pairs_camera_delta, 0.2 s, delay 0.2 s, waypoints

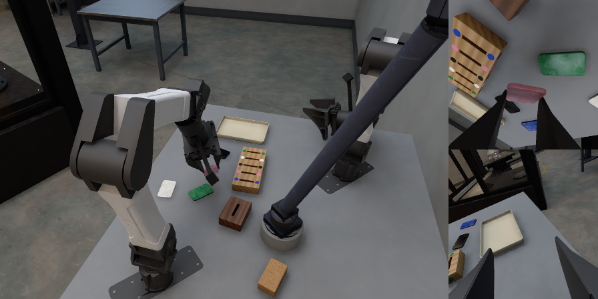R 280 -145 1039, -86 -10 50, 49 -46 74, 75. L -37 49 849, 21 45 87, -96 28 8, 39. Camera 1458, 0 -77 -63

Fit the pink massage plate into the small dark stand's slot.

L: position x=+11 y=+9 z=-29 rotation rx=-12.6 ry=-0.2 rz=-9.1 grip=-10
